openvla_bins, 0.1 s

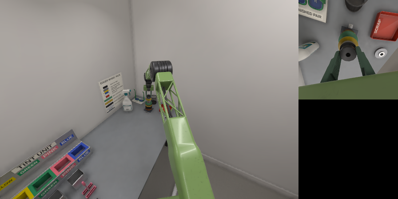R -7 -36 1241, 0 84 55, 100 -1 1, 41. Head -7 33. Camera 851, 0 -83 -55

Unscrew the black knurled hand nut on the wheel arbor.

128 128 128 128 136 133 79 128 128
